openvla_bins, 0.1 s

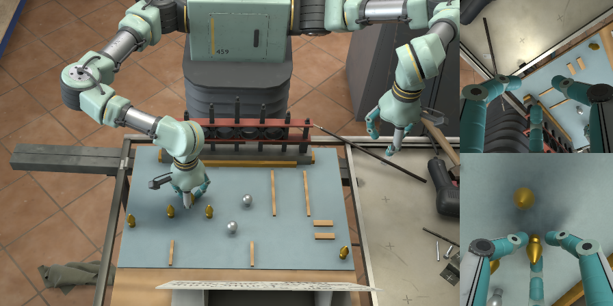R -106 117 1375, 0 64 77, 1 -77 64, 26, tips 0 -21 147, 18 11 147, -19 11 146. L 368 -30 1211, 0 64 77, -8 77 -64, 46, tips 0 31 147, 26 -15 146, -27 -16 146. Base. Camera 1186, 0 -64 -77

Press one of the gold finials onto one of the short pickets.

128 128 128 128 128 128 33 128 130 128 126 127 128 129 127 128 128 128 128 128 128 128 82 128 128 128 128 128 128 128 128 128 128 128 128
